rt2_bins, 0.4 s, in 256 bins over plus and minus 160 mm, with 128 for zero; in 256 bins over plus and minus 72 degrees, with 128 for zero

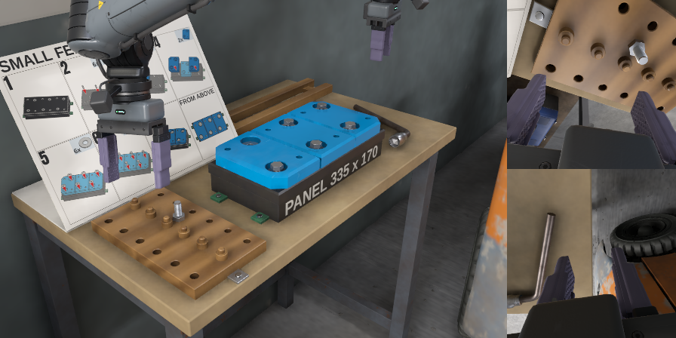R 289 -321 112, 0 0 -100, 17 -99 0, 40. L 295 400 79, -17 17 -97, -94 -32 11, 88. Base. Camera -362 831 511, 60 -64 -48, -74 -68 -1

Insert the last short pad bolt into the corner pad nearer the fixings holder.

0 128 128 128 128 128 128 147 105 95 109 173 138 166 49 128 128 128
